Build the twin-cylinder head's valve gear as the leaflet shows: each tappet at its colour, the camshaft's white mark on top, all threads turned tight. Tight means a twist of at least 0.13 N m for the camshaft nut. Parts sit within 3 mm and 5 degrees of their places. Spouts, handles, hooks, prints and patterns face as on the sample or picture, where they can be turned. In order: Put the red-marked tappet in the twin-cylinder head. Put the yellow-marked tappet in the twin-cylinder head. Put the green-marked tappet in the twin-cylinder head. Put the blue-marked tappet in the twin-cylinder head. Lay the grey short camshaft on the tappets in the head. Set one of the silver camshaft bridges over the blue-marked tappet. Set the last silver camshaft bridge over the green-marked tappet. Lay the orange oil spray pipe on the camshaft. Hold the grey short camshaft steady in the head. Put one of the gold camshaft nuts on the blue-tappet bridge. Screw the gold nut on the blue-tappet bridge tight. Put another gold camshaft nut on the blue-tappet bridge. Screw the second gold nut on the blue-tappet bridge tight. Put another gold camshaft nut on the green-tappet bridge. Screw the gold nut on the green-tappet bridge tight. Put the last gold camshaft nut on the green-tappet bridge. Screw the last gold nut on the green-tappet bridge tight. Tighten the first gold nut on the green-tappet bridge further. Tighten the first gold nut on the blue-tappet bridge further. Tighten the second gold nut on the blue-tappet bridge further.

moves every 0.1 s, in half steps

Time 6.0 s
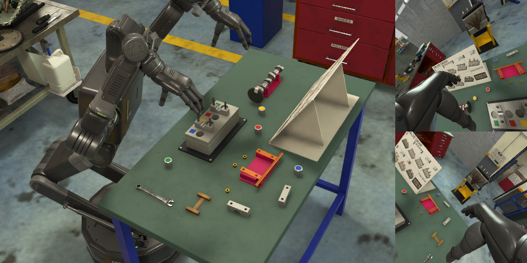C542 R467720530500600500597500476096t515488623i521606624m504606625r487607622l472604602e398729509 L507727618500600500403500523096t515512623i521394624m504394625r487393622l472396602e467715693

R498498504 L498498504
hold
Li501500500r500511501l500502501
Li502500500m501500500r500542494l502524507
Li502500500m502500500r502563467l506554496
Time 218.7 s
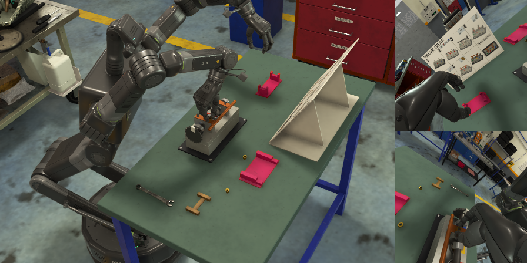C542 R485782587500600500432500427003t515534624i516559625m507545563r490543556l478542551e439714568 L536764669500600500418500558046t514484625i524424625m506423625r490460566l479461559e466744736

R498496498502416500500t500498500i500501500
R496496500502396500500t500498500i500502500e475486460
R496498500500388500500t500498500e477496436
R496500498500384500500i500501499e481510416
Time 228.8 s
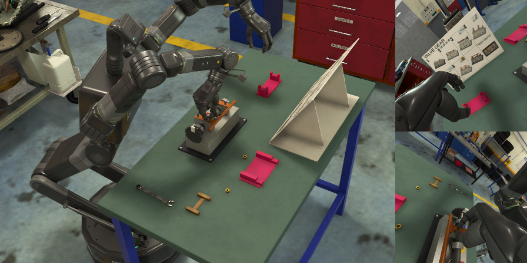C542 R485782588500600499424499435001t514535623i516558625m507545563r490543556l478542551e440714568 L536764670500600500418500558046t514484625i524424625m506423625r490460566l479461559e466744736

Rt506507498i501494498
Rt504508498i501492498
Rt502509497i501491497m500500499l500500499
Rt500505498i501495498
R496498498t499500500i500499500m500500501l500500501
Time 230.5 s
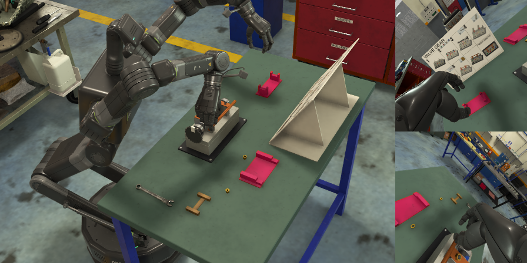C542 R489779572500600500472500404012t515528624i515566625m506543572r490541563l479538557e434714551 L536764669500600500418500558046t514484625i524424625m506423625r490460566l479461559e466744736

R509524443500440500500r500500502
R509528445500440500500r500500502
R509530445500440498500l500501501e473530421
R509532443500440498500r500499501e472544411
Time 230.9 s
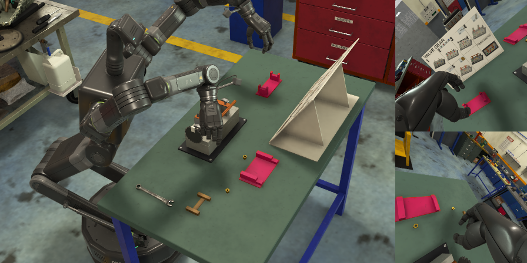C542 R491785560500600500516500401012t515528625i515566625m506543574r490541565l478538559e429718535 L536764669500600500418500558046t514484625i524424625m506423625r490460566l479461559e466744736

R509532443500440500500e470558407
R509532443500440500500e466566409
R509530443500440498500
R509530443500440498500
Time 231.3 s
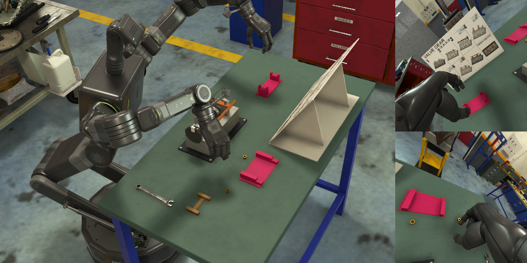C542 R494792548500600500557500418012t515528625i515566625m506543574r490540566l478539559e421731516 L536764669500600500418500558046t514484625i524424625m506423625r490460566l479461559e466744736

R509532445500440500500
R509532445500440500500
R509530447500442500500
R508530449500446498500e451548464
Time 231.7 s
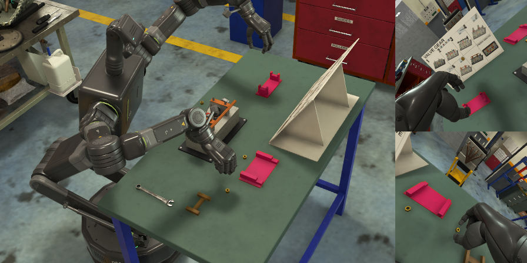C542 R496799536499600500586501450012t515528625i515566625m506543574r490540566l478539559e409744503 L536764669500600500418500558046t514484625i524424625m506423625r490460566l479461559e466744736

R508528455500452498500e460542472
R505526464500462498500e474546478
R502524476500474500500e485542483
R501518490500488500500
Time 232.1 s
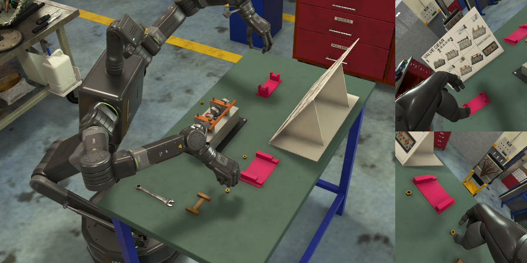C542 R498805528500600501597500476012t515528625i515566625m506543574r490540566l478539559e403753498 L536764669500600500418500558046t514484625i524424625m506423625r490460566l479461559e466744736

R498510500
R498504502
R498502502
hold
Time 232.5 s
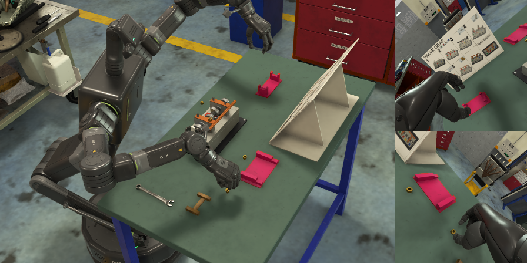C542 R498807528500600501597500477012t515528625i515566625m506543574r490540566l478539559e403754498 L536764669500600500418500558046t514484625i524424625m506423625r490460566l479461559e466744736

R498500502
hold
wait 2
R498498500500502500500
R498500500500506500500
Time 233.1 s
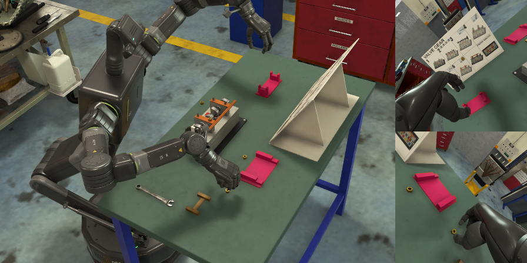C542 R498807528500600501597500477012t515528625i515566625m506543574r490540566l478539559e403754498 L536764669500600500418500558046t514484625i524424625m506423625r490460566l479461559e466744736

R498502502500514500500
R496504502498520500500
R496504502498524500500
R496506502500524500500
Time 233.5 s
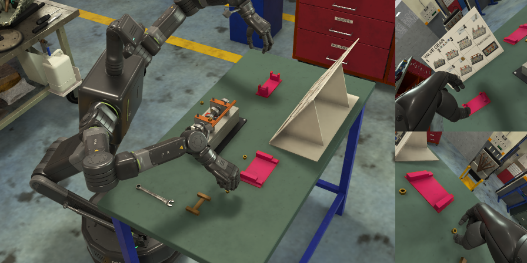C542 R498809528500600500593500464012t515528625i515566625m506543574r490540566l478539559e405753499 L536764669500600500418500558046t514484625i524424625m506423625r490460566l479461559e466744736

R496508502500520500500
R496510502500514500500
R496512502
R498514500
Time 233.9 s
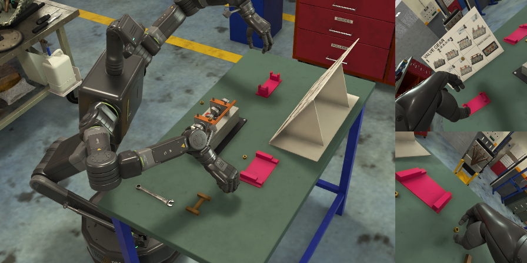C542 R497811528500600500589500454012t515528625i515566625m506543574r490540566l478539559e407753499 L536764669500600500418500558046t514484625i524424625m506423625r490460566l479461559e466744736

R498514500
R498510500
hold
hold
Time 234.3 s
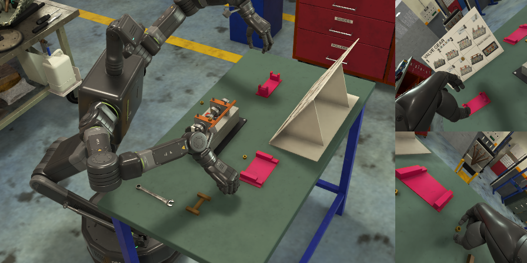C542 R497813528500600500589500454011t515528625i515566625m506543574r490540566l478539559e407754499 L536764669500600500418500558046t514484625i524424625m506423625r490460566l479461559e466744736

hold
Rt500504500i500498501
R500500500t500506500i500496501
Ri500495500
Rt500506500i500493500
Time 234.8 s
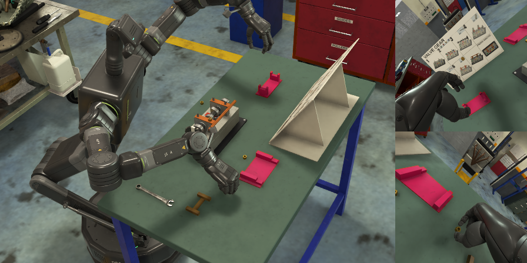C542 R498813528500600500589500454005t515533625i515564626m506543574r490540566l478539559e407754499 L536764669500600500418500558046t514484625i524424625m506423625r490460566l479461559e466744736

Rt500505500i501492500
Rt500505500i501492500
Rt500503499i501494498
Rt501507497i502491496m500500499r500501498l501500499
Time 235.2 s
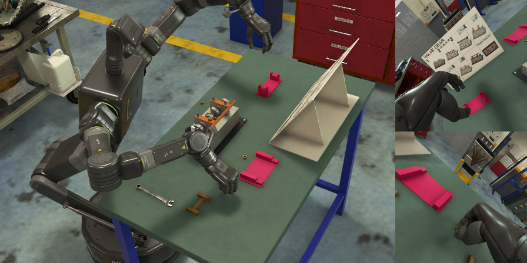C542 R498813528500600500589500454001t515535625i515560627m506543574r490540566l478539559e407754499 L536764669500600500418500558046t514484625i524424625m506423625r490460566l479461559e466744736

R496500500t501512496i502487495m500500497r500500497l501500497
R496490500t501513496r500500497
R496478504500498500500m500500497r500500497l501500497e498486504
R492460517500484500500t501512496m500500497r500500497l501501498
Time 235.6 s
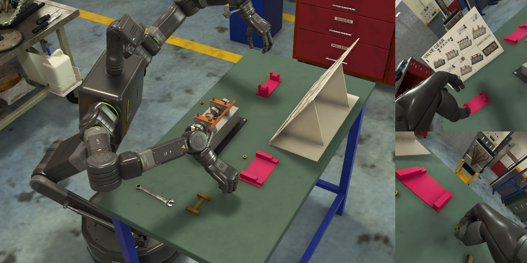C542 R497811528500600500589500455000t515536624i516559626m506543571r490540563l479539556e407753499 L536764669500600500418500558046t514484625i524424625m506423625r490460566l479461559e466744736

R487450537500466500500m500500497r500500497l501501498
R480444550500450500500m500500497r500500497l500500498
R477444558500442500500
R477446562500438500500t501511496m500500497r500501497l500500498
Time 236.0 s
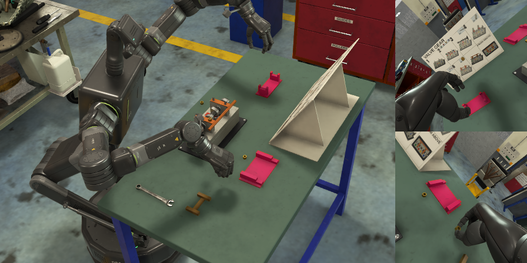C542 R494801538500600500599500485000t515537624i516559626m506544567r490540559l479540554e403751499 L536764669500600500418500558046t514484625i524424625m506423625r490460566l479461559e466744736

R478448564502436500500e492490501
R478448564502438500500
R479446562502438500500m500500497r500501499l500501499
R477448562500438500500
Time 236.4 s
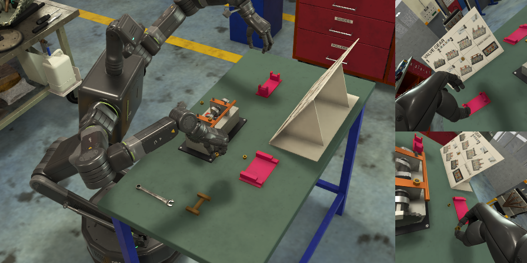C542 R489790552500600500595500531000t515537624i516559626m506544565r490541557l479540552e402749499 L536764669500600500418500558046t514484625i524424625m506423625r490460566l479461559e466744736

R477448562500438500500
R477448562500438500500m500501499r499501499l500501499
R479450562502438500500e533484515
R477456562502438500500e538482519
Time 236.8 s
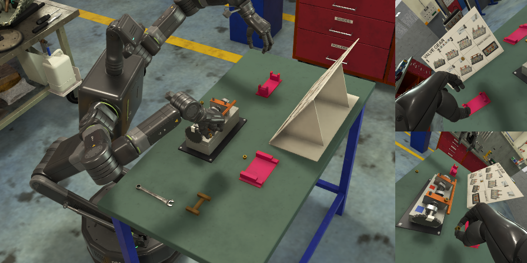C542 R485779565500600500572500570000t515537624i516559626m506545563r490542556l478542551e408747501 L536764669500600500418500558046t514484625i524424625m506423625r490460566l479461559e466744736

R477464562500438500500e542486520
R477476562500438500500e548494520
R477486562502438500500e556496525
R479494562502438502500e558500527
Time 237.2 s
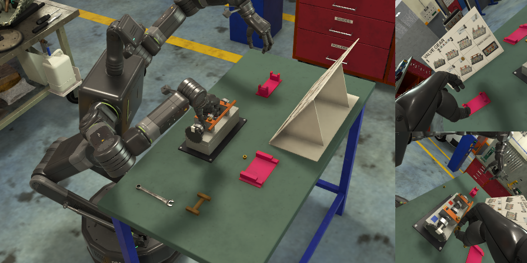C542 R480774578500600500533500594000t515537624i516559626m506545563r490542556l478542551e417745506 L536764669500600500418500558046t514484625i524424625m506423625r490460566l479461559e466744736

R479496562500438500500e558496531
R479498556500444500500
R480496548502452500500
R483502537500462500500
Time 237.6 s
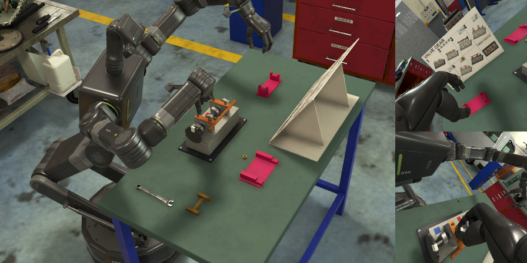C542 R476773590499600500492500600000t515537624i516559626m506545563r490542556l478542551e429744513 L536764669500600500418500558046t514484625i524424625m506423625r490460566l479461559e466744736

R490506527500472500500
R493512513
R496516504502496500500
R496514498
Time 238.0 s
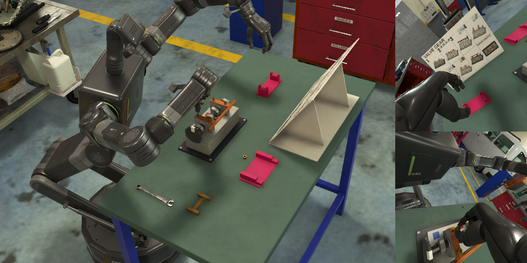C542 R474776594499600500480499598000t515537624i516559626m506545563r490542556l478542551e433746515 L536764669500600500418500558046t514484625i524424625m506423625r490460566l479461559e466744736

R498510498500500500500
R498506498
R498504500
hold
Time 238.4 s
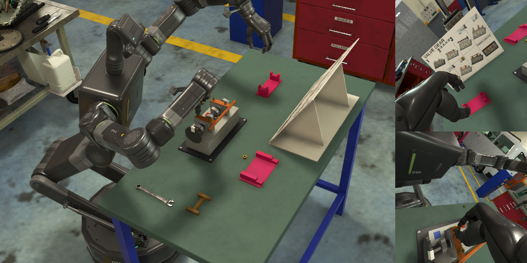C542 R474778594499600500480499598000t515537624i516559626m506545563r490542556l478542551e433747515 L536764669500600500418500558046t514484625i524424625m506423625r490460566l479461559e466744736

hold
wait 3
R500500500
R500502502
R500502502
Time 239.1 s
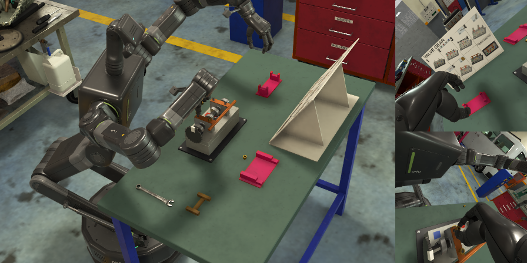C542 R475778594499600500480499598000t515537624i516559626m506545563r490542556l478542551e434747515 L536764669500600500418500558046t514484625i524424625m506423625r490460566l479461559e466744736

R498502500
R498504500
R498506498
R498506498
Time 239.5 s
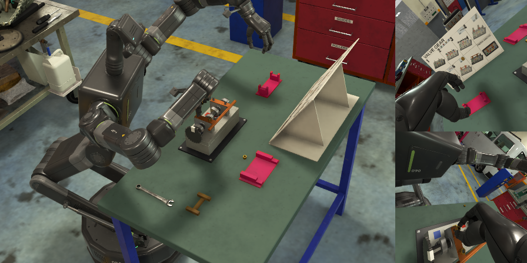C542 R475780594499600500480499598000t515537624i516559626m506545563r490542556l478542551e434748515 L536764669500600500418500558046t514484625i524424625m506423625r490460566l479461559e466744736

R496504500
R496502500e500492504
Re500496502
hold
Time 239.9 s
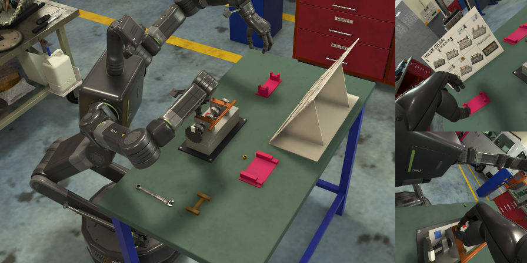C542 R475781594499600500480499598000t515536624i516559626m506545563r490542556l478542551e433747515 L536764669500600500418500558046t514484625i524424625m506423625r490460566l479461559e466744736

R498496500500500500500
Rt501513496i503486495r500501500
R496498500t501514495i503485494
R496500500
R494502499498510498500
